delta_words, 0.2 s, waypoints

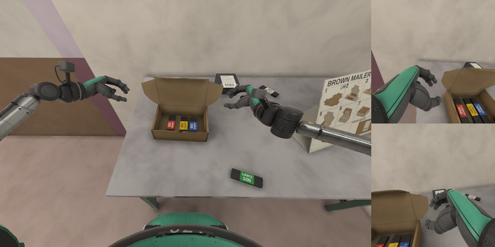R 167 356 402, -58 66 48, 40 -27 87, 34, tips 15 23 125, 24 71 126, 6 71 126, -10 40 64, -22 39 59. L -241 352 429, 73 67 13, 12 6 -99, 34, tips 14 -22 125, 24 -71 126, 6 -71 125, -10 -40 66, -21 -40 59. Base. Head 0 46. Camera 1321, 0 78 63, 100 0 0

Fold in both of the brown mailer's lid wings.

R right 22 away 29 tipnear 9 ccw 4 tipleft 8t500500500i500501500m500500500r500500502l500500501 L right 8 down 2 away 34 tipnear 2 ccw 6 tipright 4 open 1t500500500i500500500m500500500r500500500l500500500 B500500500
